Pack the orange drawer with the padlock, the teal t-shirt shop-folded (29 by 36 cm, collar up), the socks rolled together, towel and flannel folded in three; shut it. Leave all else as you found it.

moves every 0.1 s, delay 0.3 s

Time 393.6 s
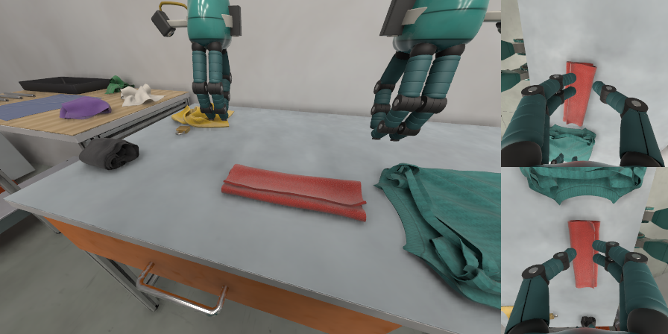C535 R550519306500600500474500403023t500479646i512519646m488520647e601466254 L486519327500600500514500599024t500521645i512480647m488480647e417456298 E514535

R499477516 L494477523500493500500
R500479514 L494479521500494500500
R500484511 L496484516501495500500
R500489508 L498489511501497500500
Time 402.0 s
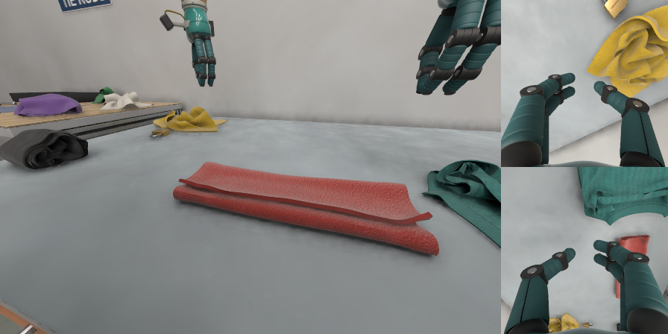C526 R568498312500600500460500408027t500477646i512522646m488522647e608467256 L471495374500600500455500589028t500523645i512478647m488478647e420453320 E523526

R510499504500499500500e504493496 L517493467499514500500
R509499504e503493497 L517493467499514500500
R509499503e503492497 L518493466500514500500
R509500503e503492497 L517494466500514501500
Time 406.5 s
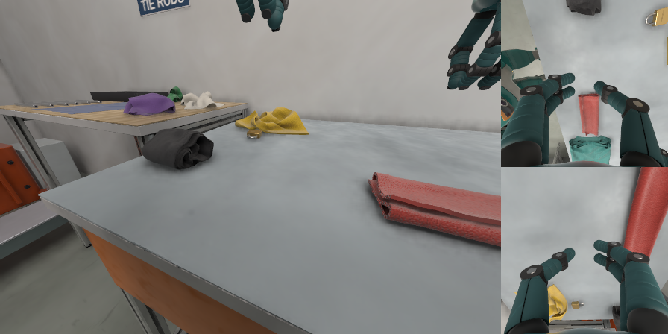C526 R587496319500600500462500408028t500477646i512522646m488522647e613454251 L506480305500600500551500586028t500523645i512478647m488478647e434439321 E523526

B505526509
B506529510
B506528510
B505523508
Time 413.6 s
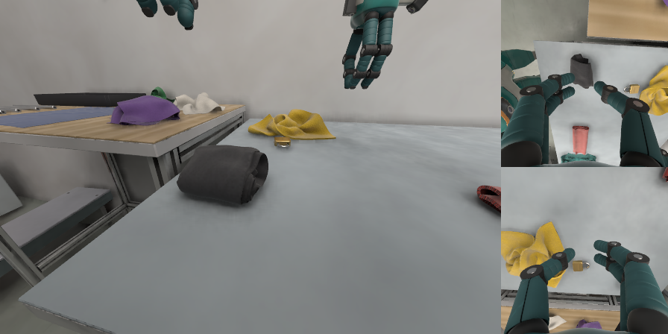C526 R539497346500600500504500400028t500477646i512522646m488522647e591454296 L471480300500600500510500600028t500523645i512478647m488478647e399439285 E498526

hold
hold
hold
hold
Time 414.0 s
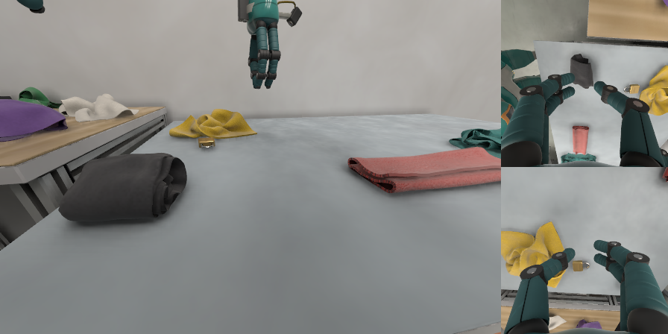C526 R505497352500600500530500405028t500477646i512522646m488522647e568454317 L452480290500600500484500599028t500523645i512478647m488478647e386439256 E483526

hold
R499504505
R497508511500499500500
R495514518
R494518524500499500500
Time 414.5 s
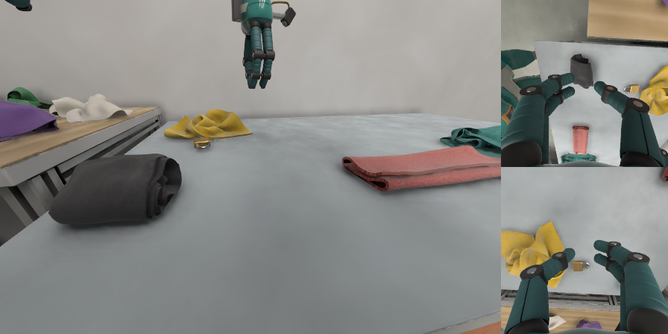C526 R504497353500600500530500405028t500477646i512522646m488522647e567454318 L451480289500600500483500599028t500523645i512478647m488478647e386439255 E483526

R494521528500498500500
R493522529
R493521528501498501500
R493519526
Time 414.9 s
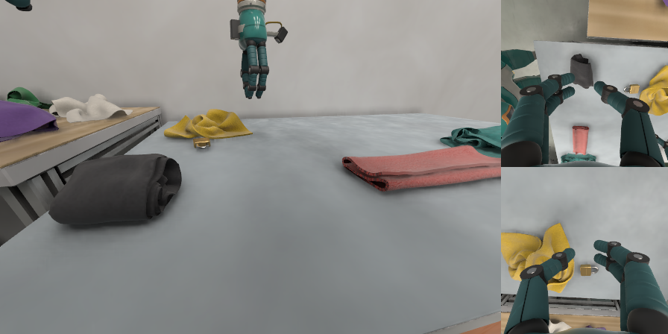C526 R502506364501600499533499406028t500477646i512522646m488522647e560458318 L451480289500600500483500599028t500523645i512478647m488478647e386439255 E483526

R495515521501499500500
R496510514
R498505507
hold
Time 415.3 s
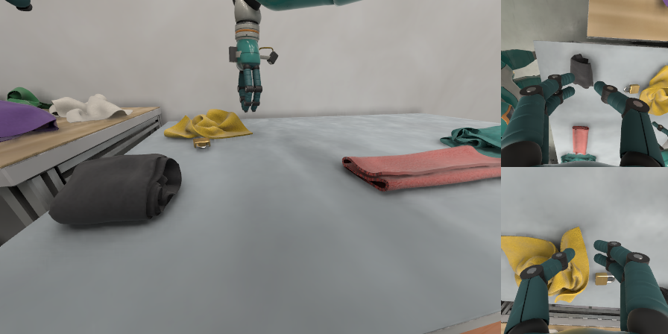C526 R500513374500600499535499406028t500477646i512522646m488522647e548461318 L451480289500600500483500599028t500523645i512478647m488478647e386439255 E483526

hold
hold
R500502501500499500500t500499500i500501500m500501500
R500506501
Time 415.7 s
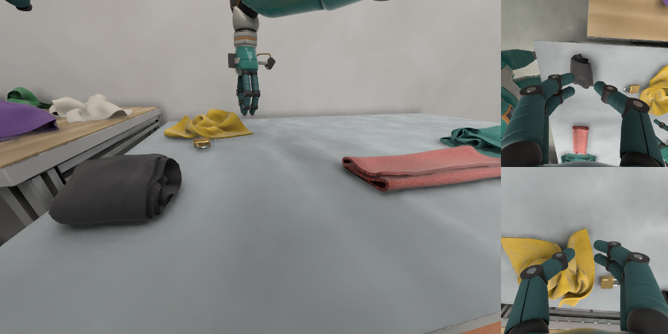C526 R499514376500600500535500406028t500477646i512522646m488522647e546461318 L451480289500600500483500599028t500523645i512478647m488478647e386439255 E483526

R499510501500499500500
R499513502500498500500
R499515503501497500500
R499516503501497500500
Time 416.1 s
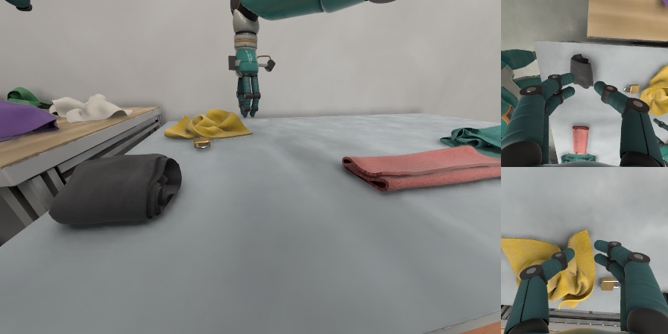C526 R499517376500600500536500407029t500476646i512523646m488523647e545463318 L451480289500600500483500599028t500523645i512478647m488478647e386439255 E483526

R500516502500498500500
R500514502500498500500
R500511502
R500508501500499500500
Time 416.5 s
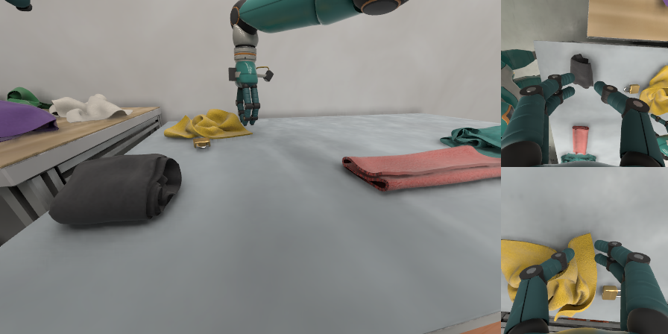C526 R499523377500600500540500408029t500476646i512523646m488523647e544466318 L451480289500600500483500599028t500523645i512478647m488478647e386439255 E483526

hold
hold
hold
R500501501
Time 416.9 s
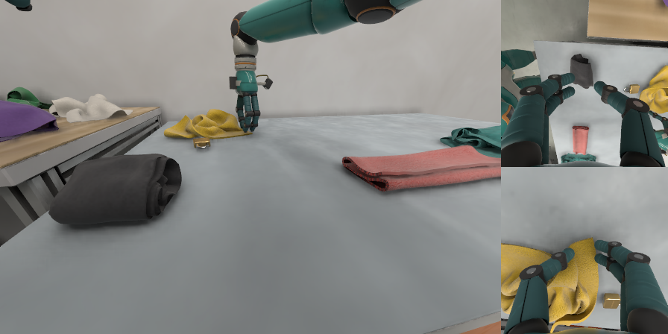C526 R499527378500600500541500409029t500476646i512523646m488523647e543468317 L451480289500600500483500599028t500523645i512478647m488478647e386439255 E483526

R500502500
R500503500
R500503500
R500503500
R500503500
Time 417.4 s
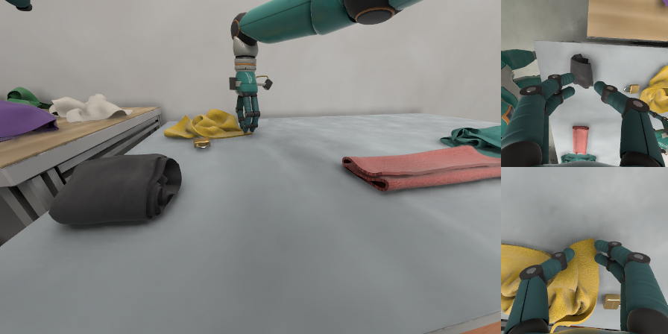C526 R499528378500600500541500409029t500476646i512523646m488523647e543468317 L451480289500600500483500599028t500523645i512478647m488478647e386439255 E483526

R500504500
R500504500
R500504500t500499500
hold
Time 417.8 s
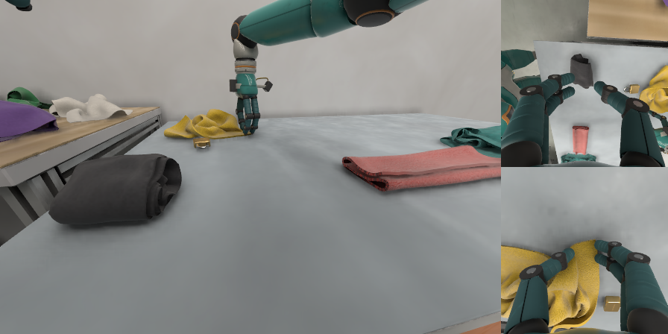C526 R499529378500600500541500409029t500477646i512523646m488523647e542469317 L451480289500600500483500599028t500523645i512478647m488478647e386439255 E483526

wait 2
R500503500500500500500t500498500
Rm500501500
hold
Rt500498501
hold
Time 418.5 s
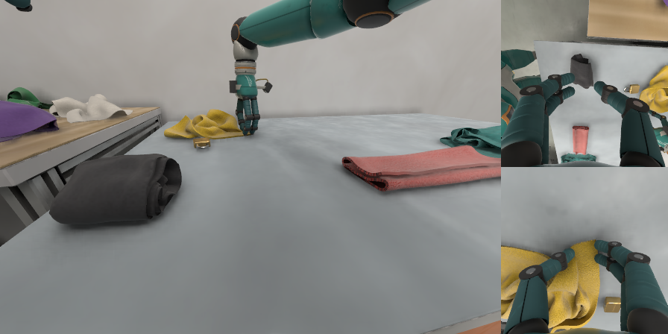C526 R499529378500600500541500409030t500476645i512522646m488523646e542469317 L451480289500600500483500599028t500523645i512478647m488478647e386439256 E483526

R500503500t500503501i500496501m500496501
Rt500504500i500496500
R500504500t500504500i500495500
Rt500505500i500494500m500495500
Rm500495500
Rt500504500i500495500m500495500
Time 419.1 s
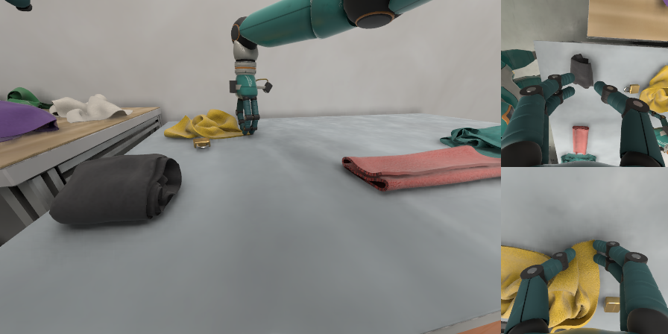C526 R499529378500600501541501409023t500479645i512519647m488520647e542469317 L451480289500600500483500599028t500523645i512478647m488478647e386439256 E483526

R501503500t500504500i500494499m500496500
Rt500504500m500496500
R501504500t500504500i500495500m500496500
Rt500504500i500496500m500496500
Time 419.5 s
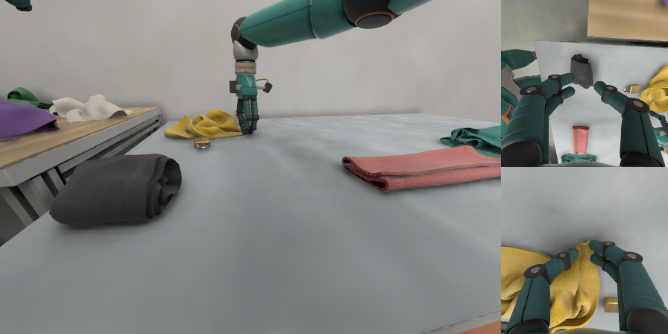C526 R499529378500600500542501409012t500484645i512512646m488514646e543469317 L451480289500600500483500599028t500523645i512478647m488478647e386439256 E483526

Rt500504500i500496500
Rt500505500i500495500m500496501
Rt500501500i500495500
Ri500494500m500496501
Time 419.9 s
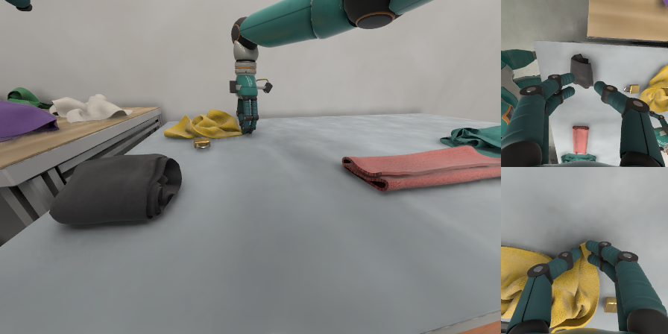C526 R499529378500600501542501409006t500487646i512509647m488511646e543469317 L451480289500600500483500599028t500523645i512478647m488478647e386439256 E483526

Rt500500499i500493499m500495500
R500504500i500493499m500495500
Rm500495500
Ri500498499m500496500
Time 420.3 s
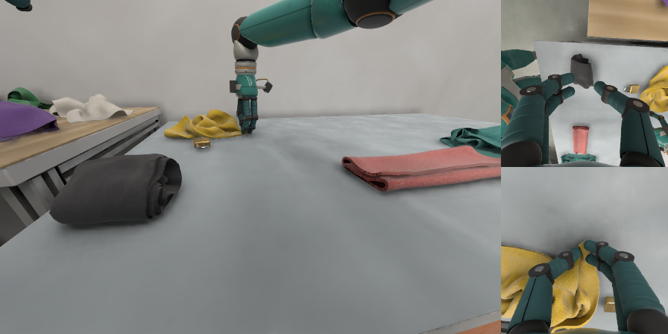C526 R499529378500600501541501409003t500486646i512505648m488506646e543469317 L451480289500600500483500599028t500523645i512478647m488478647e386439256 E483526

Rt500505498i500494497m500498499
Rt500516493i500487493m500490495
Rt500525487i500479489m500483491
Rt500527485i500477487m500481489
hold
Ri500479488
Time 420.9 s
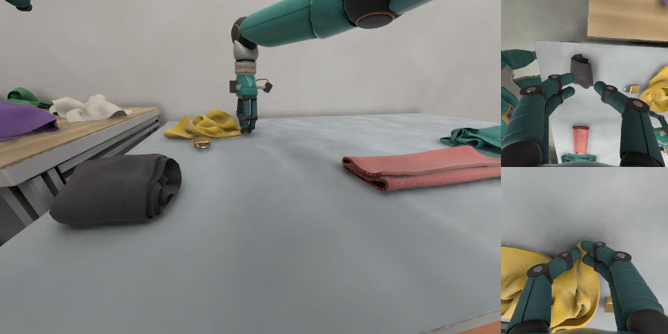C526 R499529378500600501541501409000t500487645i512502646m488502646e543469317 L451480289500600500483500599028t500523645i512478647m488478647e386439256 E483526

Rm500482490
R500504500
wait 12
R500499500
R501498499
R502495498
R503491498
R504490498500501500500
